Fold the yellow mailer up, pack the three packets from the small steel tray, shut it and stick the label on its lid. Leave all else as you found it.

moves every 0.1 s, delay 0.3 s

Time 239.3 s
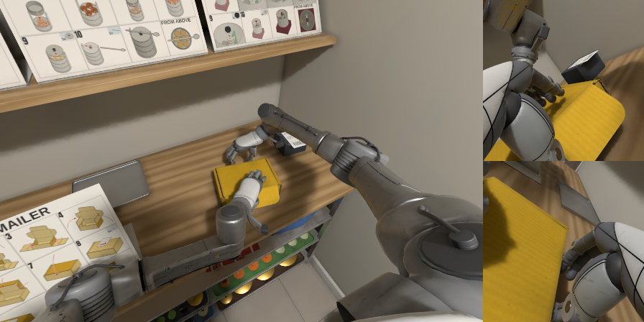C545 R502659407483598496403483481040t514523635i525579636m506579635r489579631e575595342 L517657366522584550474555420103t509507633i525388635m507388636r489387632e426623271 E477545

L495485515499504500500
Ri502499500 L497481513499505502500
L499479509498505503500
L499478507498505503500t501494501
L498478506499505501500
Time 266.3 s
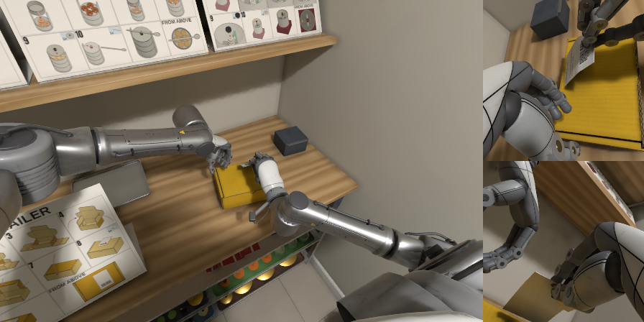C545 R514635381476550583486414549000t518545634i525556635m506558634r489551630e613622293 L484639382489598486438483423039t514477634i525422636m506421636r489421632e418558304 E477545

R501512491497500499500t496511496 L529503514
R501512492497500499500t495511496 L526506512
R501512493497500499500t495511496 L518511506
R501512493496500499500t495511496 L510516498
R500508495t495511496 L502516495
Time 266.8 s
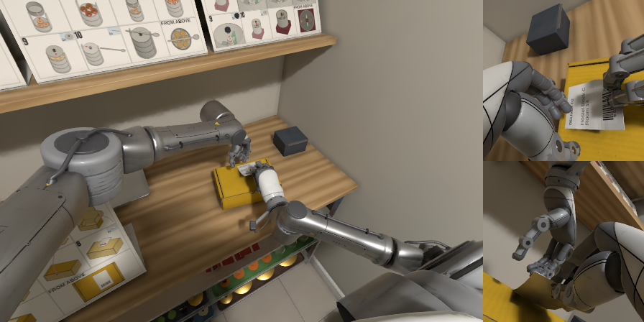C545 R515643377477554581485416552000t518545634i525556635m506558634r489551630e612624289 L501641391489598486438482423039t514477634i525422636m506421636r489421632e441563308 E477545

Rt495511496 L500513494
Rt495511496 L499512495
Rt495511496 L500512496
Rt495511496 L500508497
Rt496509497i499494498m500497499
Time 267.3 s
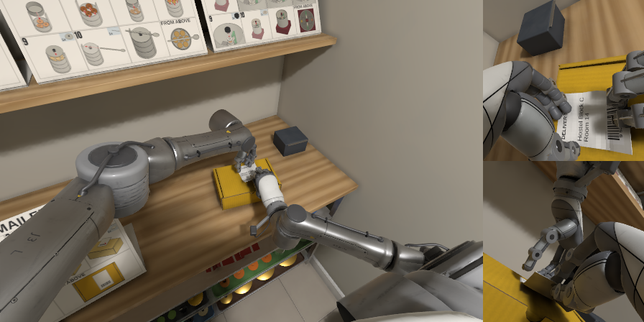C545 R515647375478557579484418555000t518545634i525556635m506558634r489551630e612624287 L505649391489598486438483423039t514477634i525422636m506421636r489421632e450569307 E477545

Rt498504499i499497499m500499500 L499501496i501497501
R499499502t500500499i499500500m500501500 L499495496m500497501e501494502
R499498503t500499500i500501500r500501500 L500492493i501497501m500497501
R499498502t500501500i500499500m500499500r500499500 L501490490
R499498501t500501500i500499500m500499500r500500499 L502492486i500500499m500500499
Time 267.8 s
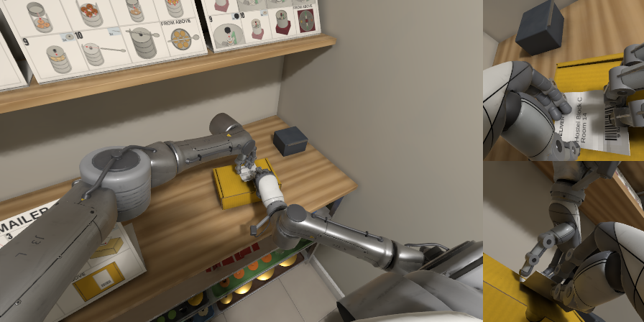C545 R515647375478557579484418555000t518544634i525557636m506558635r489551630e612624288 L505651392490599487438484423038t514477634i525423635m506423635r489421632e451571307 E477545

R498497501t500499500i500501500m500501500r500501500 L503496482
Rt499495499i500506499m500505499r500506500 L503501484m500501500
Rt498490500i500513499m500510500r500513501 L501506490
Rt498488500i500509500m500508501r500513501 L501510495
Rt498490500m500504501r500510501 L500512497
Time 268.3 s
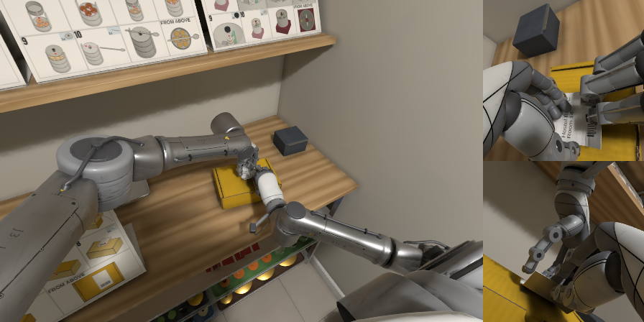C545 R515647377478557579484418555000t517543634i525558636m506559635r489552630e612624289 L507648386489599487438483423040t514477634i525421635m506421635r489421632e444566308 E477545

R501499499499503505500t499494500 L500509497i500500501
R503499499497508511500
R505500498496511515500r500501500 Lm501497501
R506500498495512516500t500502500 Li500497501
R506499499496512516500t501503500 Lm501496501
